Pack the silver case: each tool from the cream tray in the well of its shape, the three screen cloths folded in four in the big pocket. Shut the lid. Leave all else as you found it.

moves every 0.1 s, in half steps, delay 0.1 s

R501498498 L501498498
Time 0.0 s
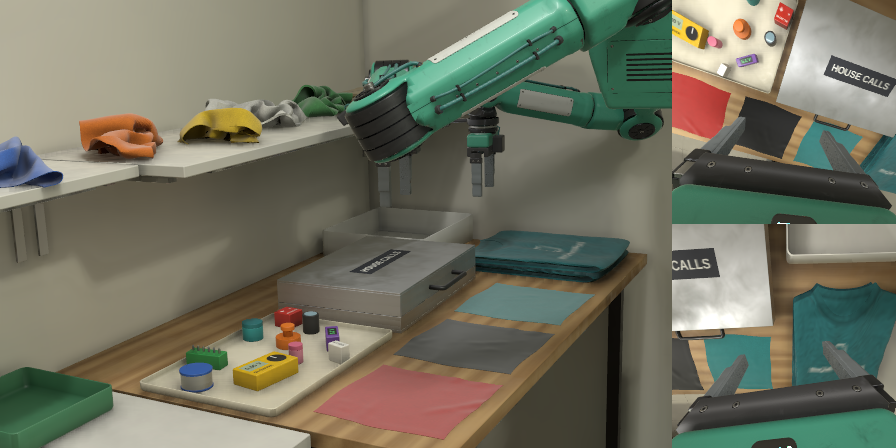C512 R573599763500600501537499593110e664561779 L521586677501600499537500593110e513538584

R501498496502498501500
R501500492502496501494 L501500496501500503495
R499506485505492504500 L499502497505500510500
R495512473511484506493 L497506497509502516495
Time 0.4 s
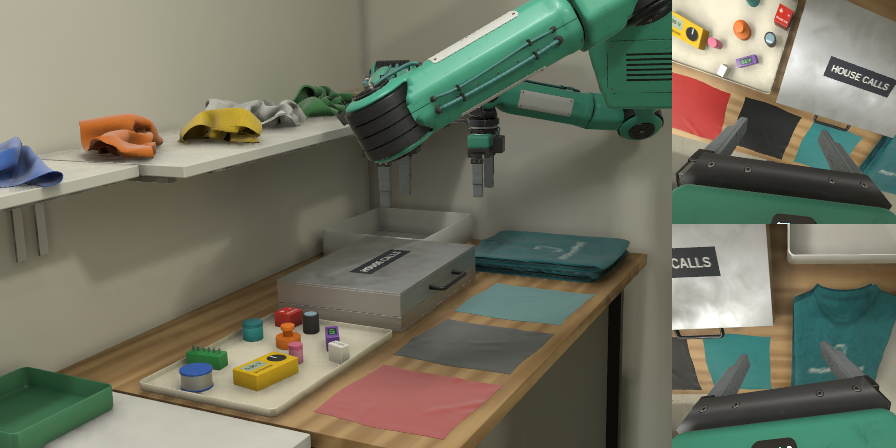C512 R573599763499600502535499594104e664561779 L521587677499600500537500593105e513538584

R496516464516478508500 L495508496511502523500
R493518459518474509494 L495510496512502527494
R491518459519472511500 L494508498513502528500
R491518459519472511493 L494510498515502529495
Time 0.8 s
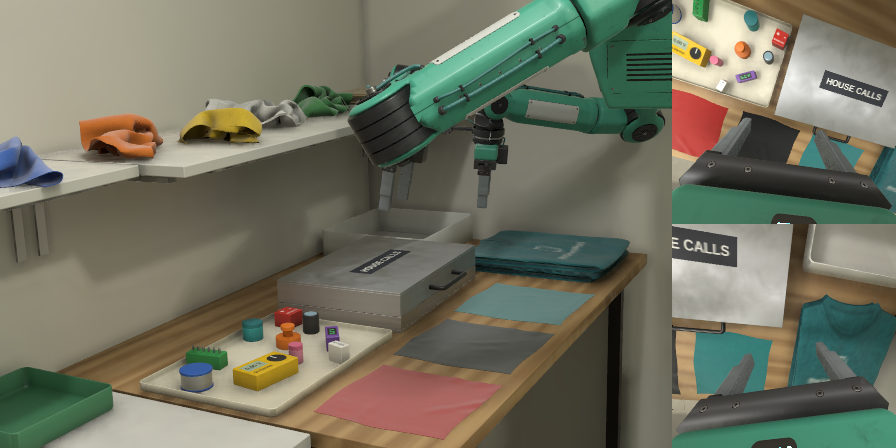C512 R571603755492599513519489598091e663563778 L519589676482598508538499592094e514539581

R494520458518472510500 L494510498515502529500
R492520457518472509494 L494508498513502530495
R492520457520472509500 L494506498515502531500
R491518459518474510493 L494508498515502529494e508508484
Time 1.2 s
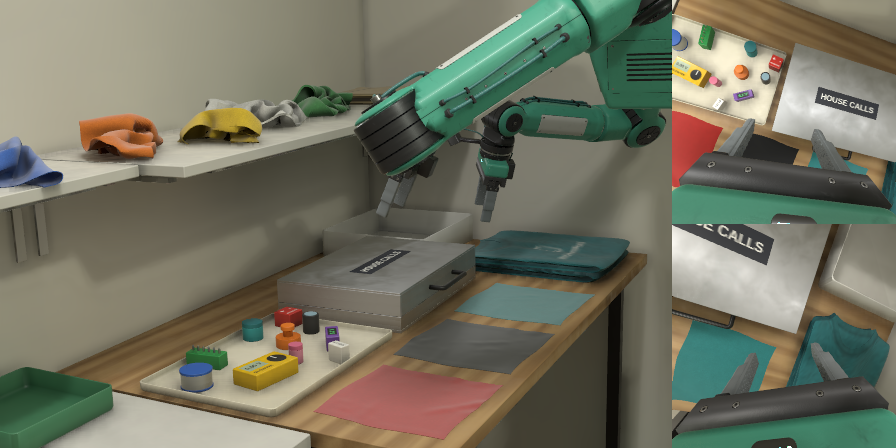C512 R569608746480595526497473596078e662566775 L518591677459589520540498592084e516542576

R492520457518472510500 L494508498513502528500
R492520457519472511494 L494506498513502530495
R492520457520472509500 L494506498515502531500
R491518454518472509493 L494506498515502531494
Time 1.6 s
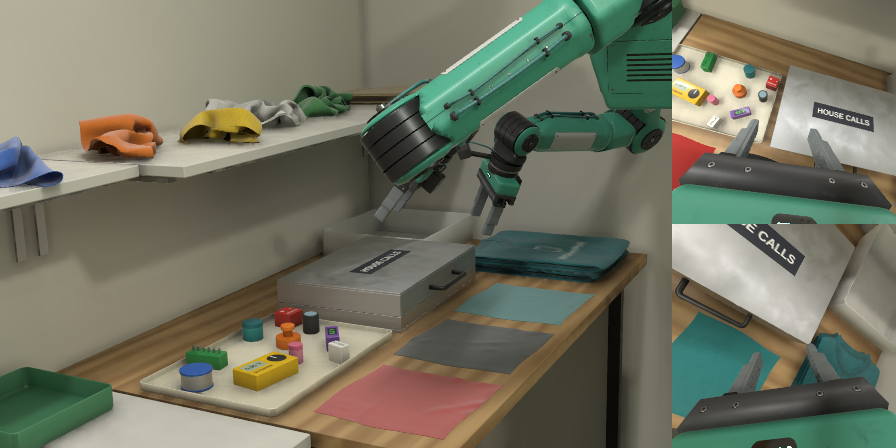C512 R567613738468589532482461590065e662568773 L516593676443578528542498591073e518544573

R491518454518472510500 L497504497513502530500
R491518454518472510494 L497506497513502528495e512514489
R493518455518472510500 L496504499515502529500
R492518457519472511493 L497504497515502531494
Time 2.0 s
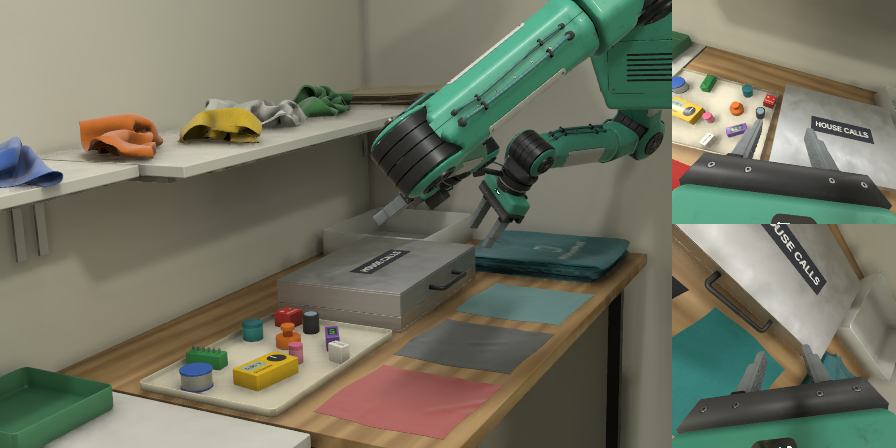C512 R565617728455582536467447579052e660571769 L515594676429560536544498590062e521548571

R493520455520472509500 L499504497515502531500
R491518454518472509494 L499504497515502531495e514516496
R490520456518474509500 L499504497515502531500
R489520458520474509493 L499504497513502528494
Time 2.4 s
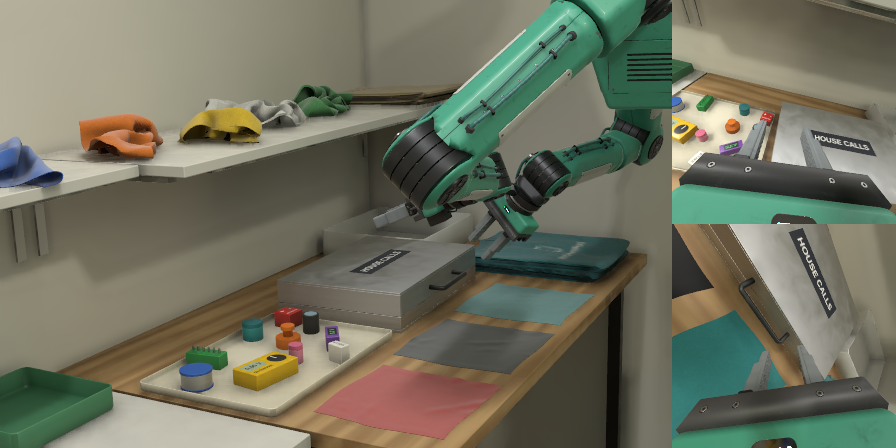C512 R562622718441572537456433560039e658574765 L514596676417536543546498589051e525553569

R488522462523474508500 L499504497513502528500
R484524467525478507494 L499502496513502530495e511514506
R485524471526482505500 L501504496513502528500
R485524476525482502500e472512484 L501502496512502526500
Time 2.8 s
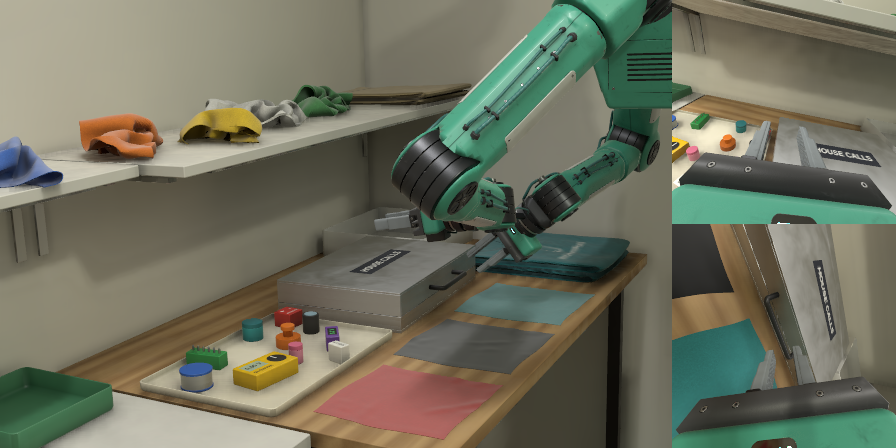C512 R559626711432563538451423541026e655577762 L514596675413516547547500588040e528556569

R490518481518486502500e476508489 L503502497509502518500
R493508489510494501500 L503500499505500510500
R499504496504498501500
hold
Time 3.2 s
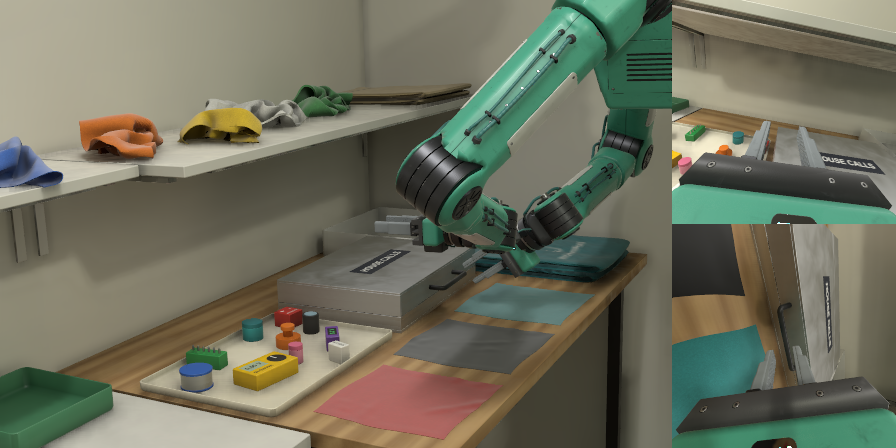C512 R557630708428557540450418528026e651579759 L514597675412503548548500588040e529558570

hold
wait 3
R503498499 L503496499
R503496499
hold
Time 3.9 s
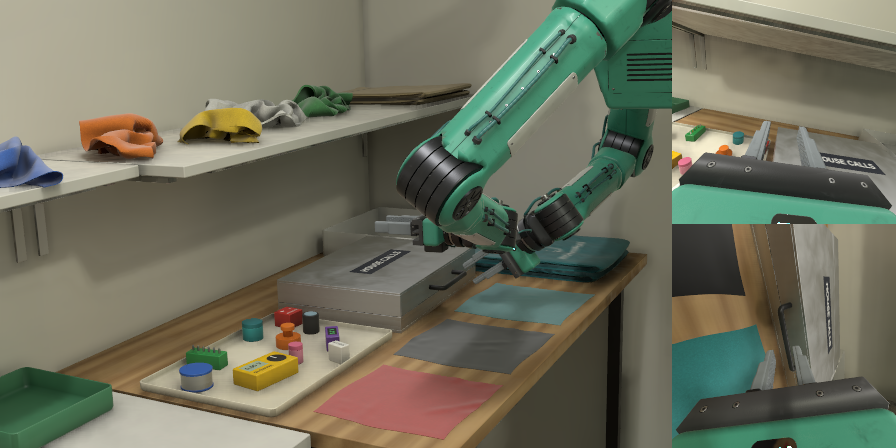C512 R557630708428557539450418528026e651579759 L514597675412504548548500588040e529558570

hold
hold
R500500500
R497500501
R490502505
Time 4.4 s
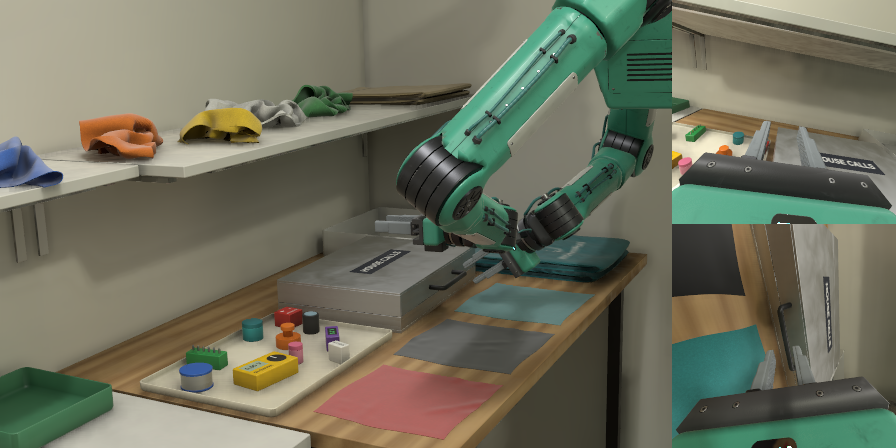C512 R557630708428557539450418528026e651579759 L514597675412504548548500588040e529558570

R484506509
R481510512
R478514514
R476516513500498500500
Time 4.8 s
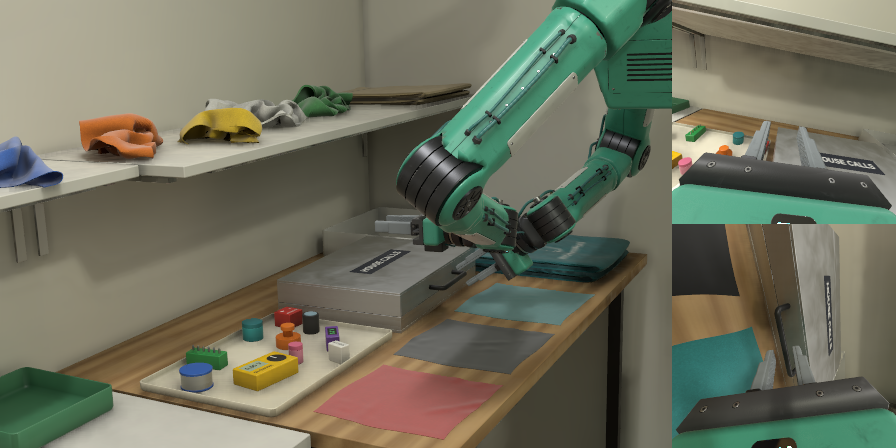C512 R553632710428557539450418528026e650579759 L514597675412504548548500588040e529558570

R479516512
R484512509
R487510508
R492506504
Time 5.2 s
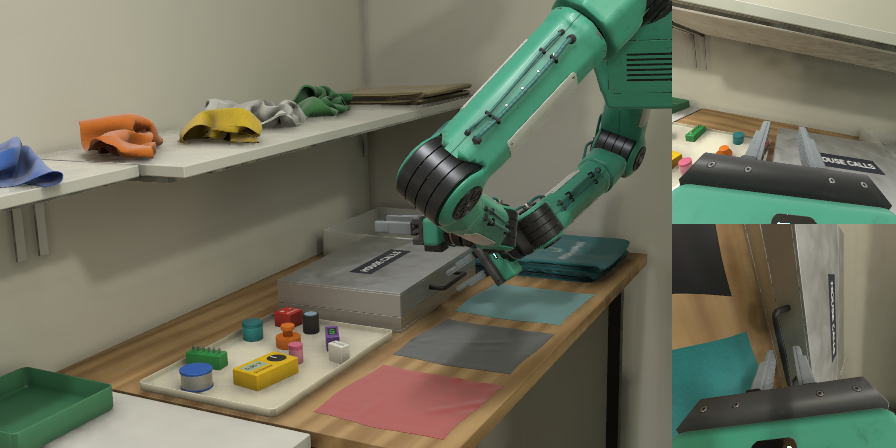C512 R549635712428557539449418527026e647579759 L514597675412504548548500588040e529558570

R496504501
R500500500
hold
hold
hold
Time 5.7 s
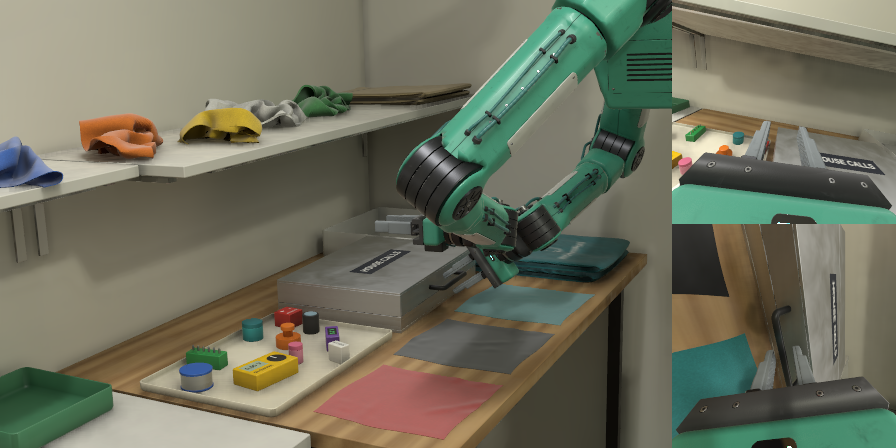C512 R548636713428557539449418527026e646579759 L514597675412504548548500588040e529558570

R500498500502502501496
hold
R501498498500500500496
R503498499500500500500
R502498501500500500496
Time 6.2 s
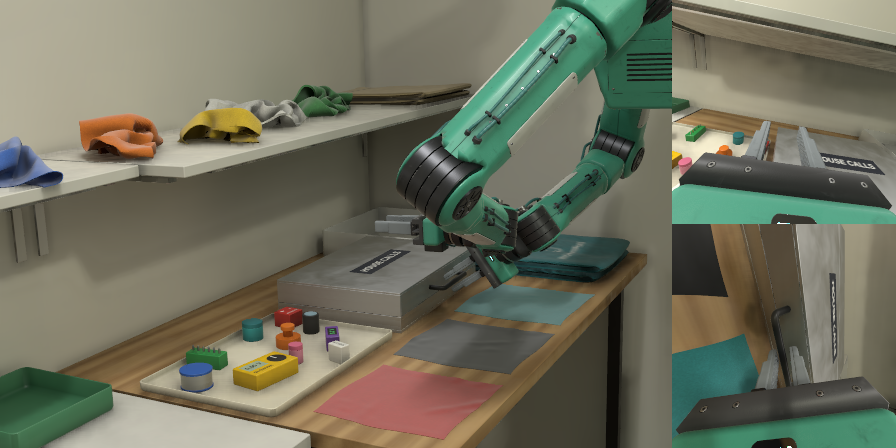C512 R547636713428557540450418527018e646579758 L514597675412504548548500588040e529558570

hold
R500498500500500500497
hold
R501498498500500500497
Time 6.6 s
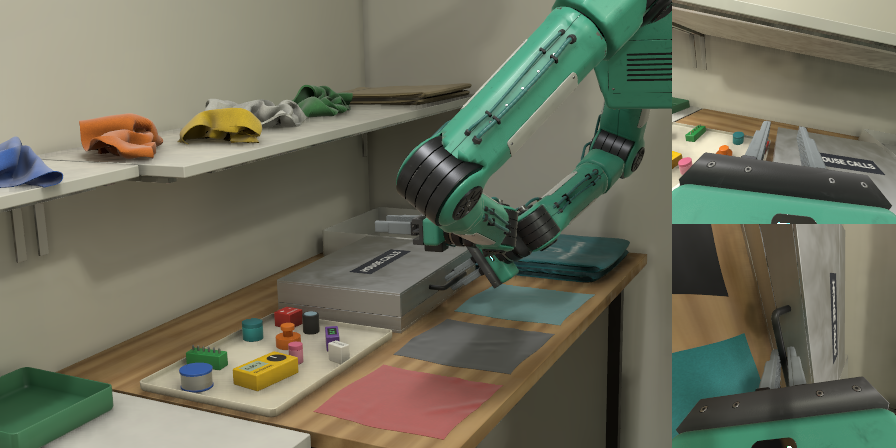C512 R548636713428557540449418527011e646579758 L514597675412504548548500588040e529558570

hold
hold
R501494498499500502500
R501488498
R500484500
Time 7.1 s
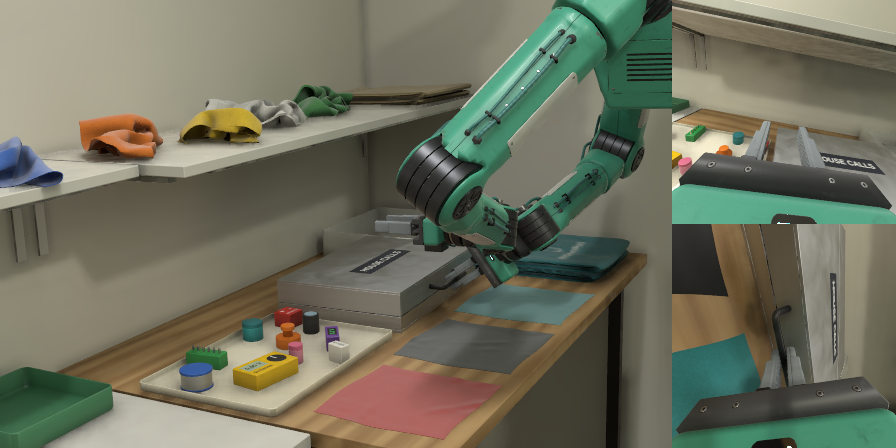C512 R547635713428557539449418527010e646579759 L514597675412504548548500588040e529558570

R500482500
R500476500e492494510
R497468501
R497462501
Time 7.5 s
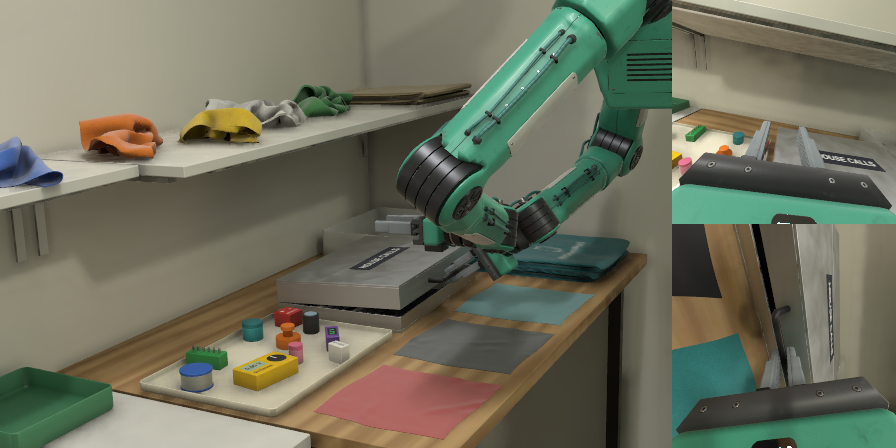C512 R547631713428558539449418527010e645578761 L514597675412504548548500588040e529558570

R495458502
R492454504
R490450505
R489450507
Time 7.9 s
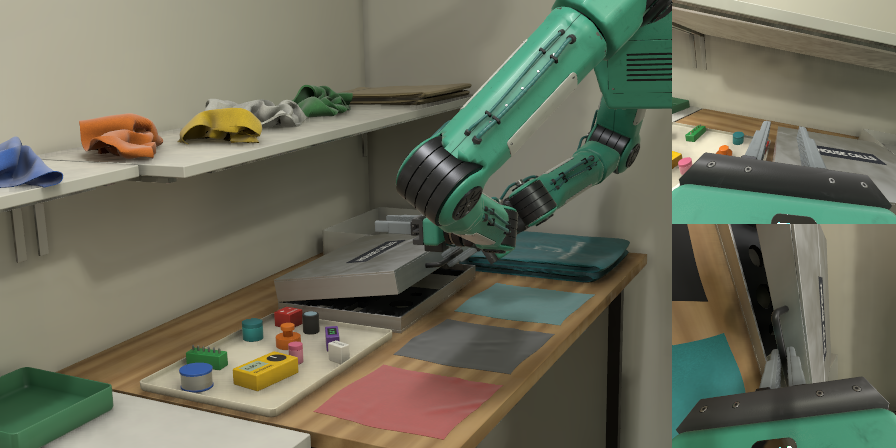C512 R546623714428558539449418527010e645577762 L514597675412504548548500588040e529558570

R487452506
R485452507
R485454507
R484456509e483490513
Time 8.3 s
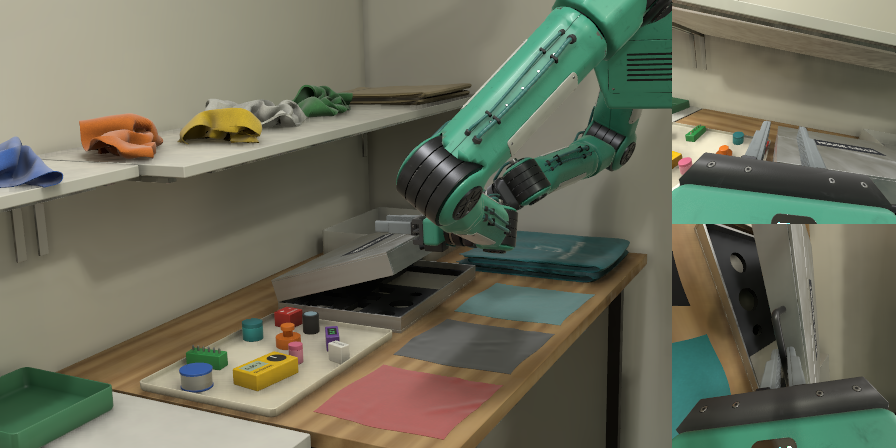C512 R543611716428558539449418527010e642575765 L514597675412504548548500588040e529558570

R485462507e483490513 L501498498
R487470506
R490476505
R494484504
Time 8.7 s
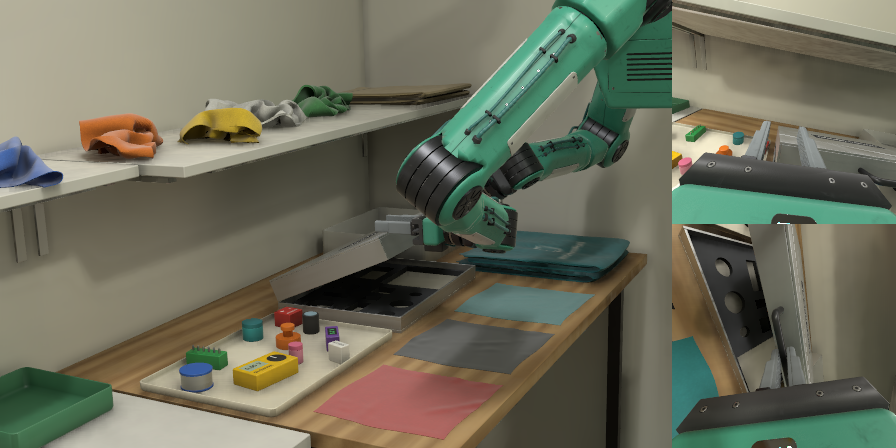C512 R540606717428558539449418527010e640574766 L514597675412504548548500588040e529558570

R497494501499500502500
hold
hold
R495492502501500503500
R487482506502500505500
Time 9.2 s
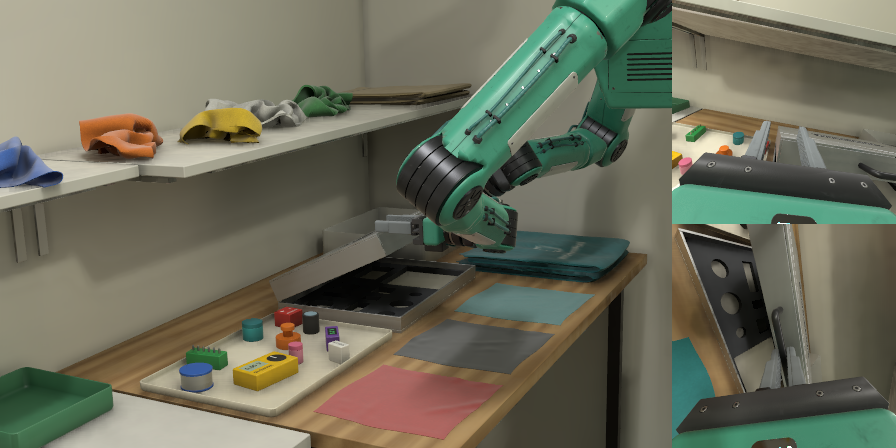C512 R540604717428557539450418527010e639573767 L514597675412504548548500588040e529558570

R482474509502502507500
R480470510504502508500
R476464513506500508500
R473460516505500510500
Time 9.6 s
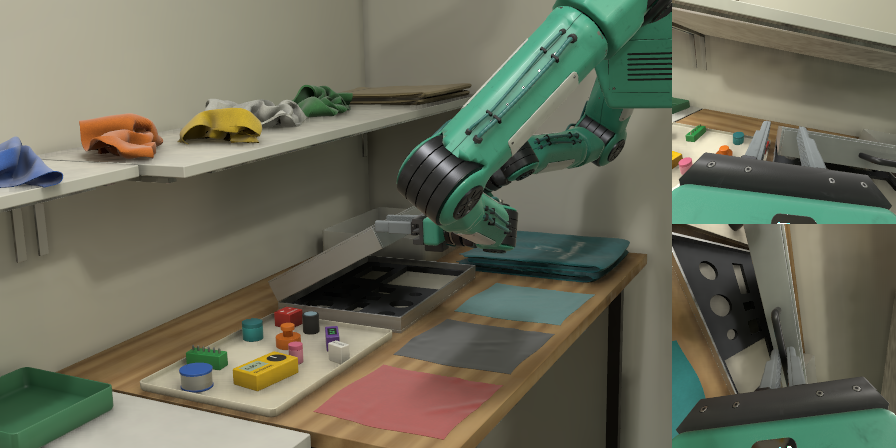C512 R537600719426554541453416526010e638573767 L514597675412503548548500588040e529558570

R471458515504500512500
R469460516505500510500
R469460516505500510500
R469462516505500510500e477490511
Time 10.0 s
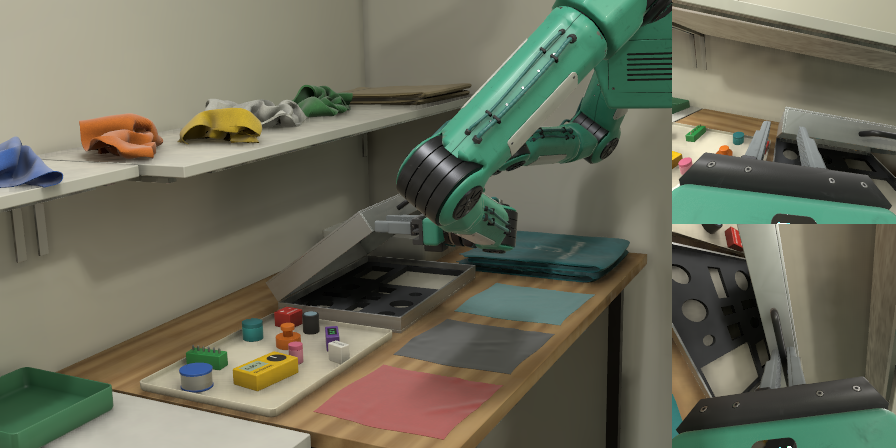C512 R530590722422546542459411522010e634571769 L514597675412503548548500588040e529558570

R468462518505502510500e475488510
R468464518505502510500
R466466518507500511500
R468468518507500511500
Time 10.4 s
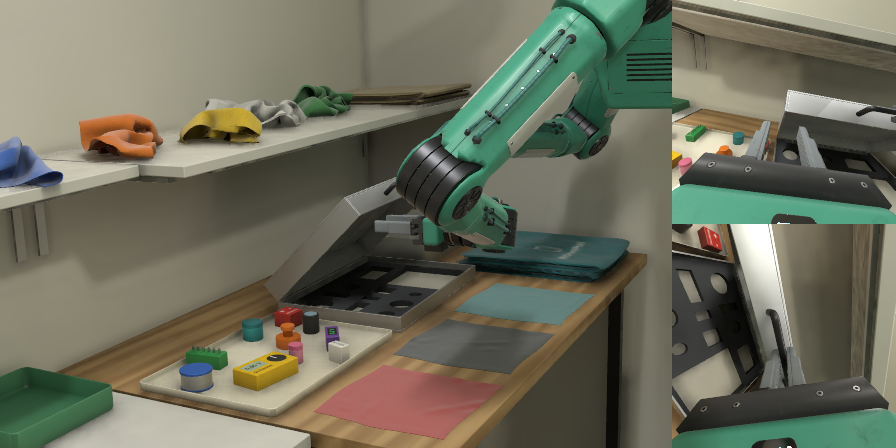C512 R523583726419539544466408519010e629568771 L514597675412504548548500588040e529558570

R471470515505500510500
R474474514504500508500
R479480512502500507500
R482484509502500505500
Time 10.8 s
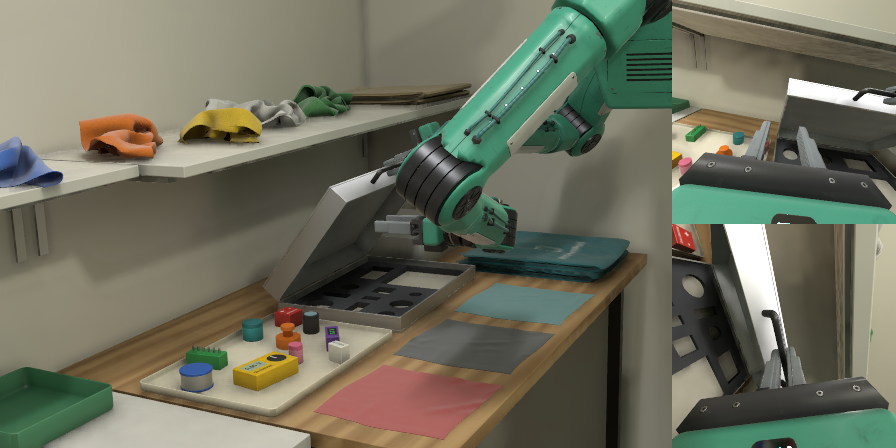C512 R518578729417533545471406516010e627567772 L514597675412504548548500588040e529558570

R490490505
R497494501501500503500
hold
hold
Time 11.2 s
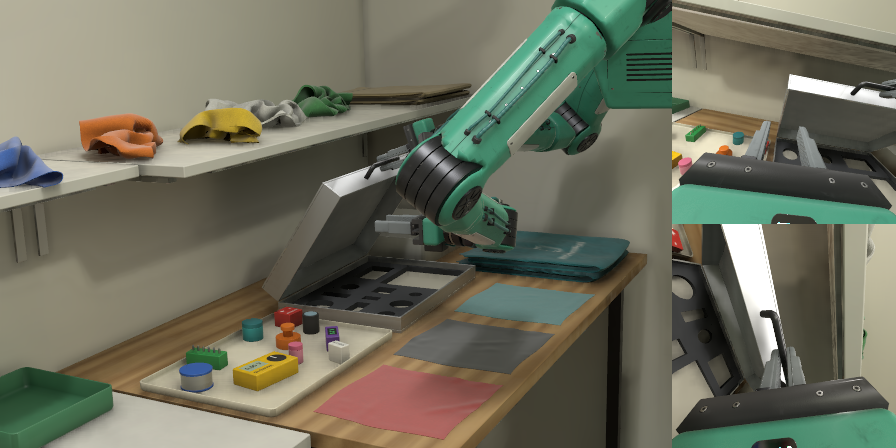C512 R515576731417531546473405515010e626567772 L514597675412504548548500588040e529558570

L497498503
L487496508500500500496
L466494518e486488514
L447494530500500500496e479484522
